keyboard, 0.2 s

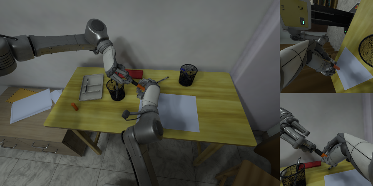R -22 470 418, -38 51 78, 54 -56 63, 9, tips 16 33 135, 25 59 135, 5 59 134, -12 69 132. L -73 432 426, 72 69 -8, 13 -1 99, 4, tips 17 -40 134, 25 -60 135, 6 -61 135, -11 -46 60. Base. Camera 627, -4 78 62, 100 6 0

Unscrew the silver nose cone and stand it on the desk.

R> x9 L> k16 q15 j2 x4 thumb -1 1 0
